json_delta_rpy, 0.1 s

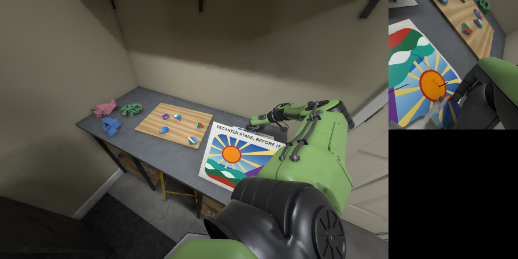R 322 -710 55, 13 -21 -97, 84 54 0, 27, tips 15 18 124, 15 75 125, 6 45 63, -10 42 56. Base. Head -40 45. Camera 124 -71 641, 54 -44 -72, -64 -77 0

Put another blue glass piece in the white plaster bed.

{"arm": {"position": {"x": 0.3, "y": 0.8, "z": -4.1}, "rotation": {"roll": -0.6, "pitch": 0.0, "yaw": -0.4}, "grip": 0.12}}
